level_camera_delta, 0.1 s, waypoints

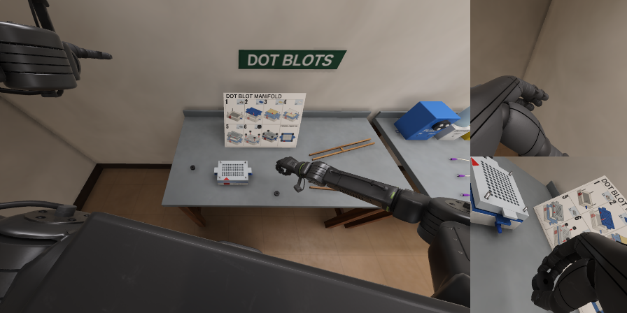R 217 649 352, -4 98 19, -63 -17 76, 17, tips 13 23 104, 21 54 105, 5 53 104, -9 36 47, -18 35 43. L -338 171 387, 11 45 89, 99 -4 -10, 81, tips 13 10 103, 18 -89 104, 3 -90 105, -11 -90 102, -24 -88 86. Base. Camera 750, 0 83 55, 100 0 0

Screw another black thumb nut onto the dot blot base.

R500494500514500504486t501510497i499493498m500496499r500500500l501499501 L500500501500500500500 B499501500
